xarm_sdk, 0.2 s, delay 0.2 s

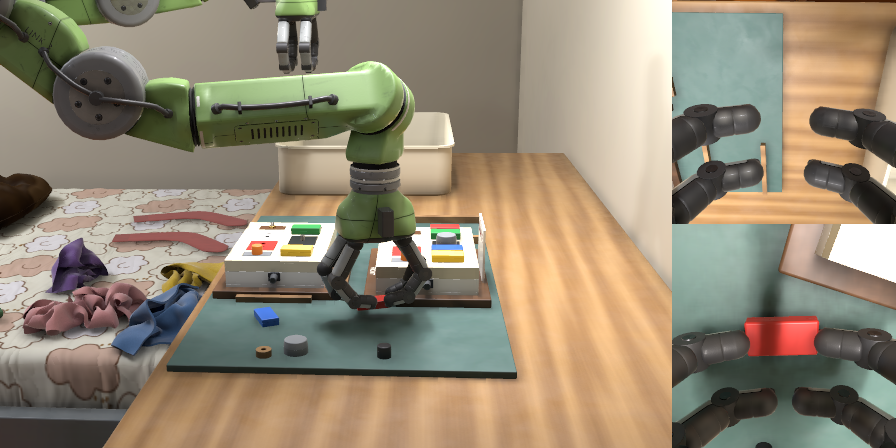R 605 -122 28, 0 -1 -100, 96 28 0, 35, tips 18 -26 131, 18 25 131, -18 12 126, -18 -12 126. L 474 385 259, 0 0 -100, 6 100 0, 26, tips 18 21 131, 18 -21 131, -18 -20 130, -18 21 131. Base. Camera 610 -1187 430, -5 96 -27, 100 4 -2
right.set_servo_cartesian([605.0, -122.5, 28.1, 179.9, 0.4, 106.4])
right.set_gripper_position(235)
right.move_thumb(18.4, -26.0, 131.2)
right.move_index(18.4, 24.8, 131.3)
right.move_middle(-18.4, 12.1, 126.3)
right.move_ring(-18.4, -12.1, 126.3)
left.set_servo_cartesian([474.3, 385.5, 259.1, -180.0, 0.2, 176.7])
left.set_gripper_position(177)
left.move_thumb(18.0, 21.3, 131.1)
left.move_index(18.4, -21.0, 130.9)
left.move_middle(-18.4, -19.9, 130.2)
left.move_ring(-18.4, 20.6, 130.7)
base.move(0.0, 0.0, 0.0)

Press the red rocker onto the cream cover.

right.set_servo_cartesian([593.4, -91.6, 87.7, 180.1, 0.2, 125.0])
right.set_gripper_position(136)
right.move_thumb(18.4, -20.6, 128.6)
right.move_index(18.4, 15.6, 127.8)
right.move_middle(-18.4, 15.5, 128.3)
right.move_ring(-18.4, -15.5, 128.4)
left.set_servo_cartesian([473.5, 385.4, 259.4, -179.9, 0.3, 176.8])
left.set_gripper_position(179)
left.move_index(18.4, -20.8, 131.3)
left.move_middle(-18.4, -19.8, 130.2)
left.move_ring(-18.4, 20.8, 130.8)
base.move(0.1, 0.0, 0.0)
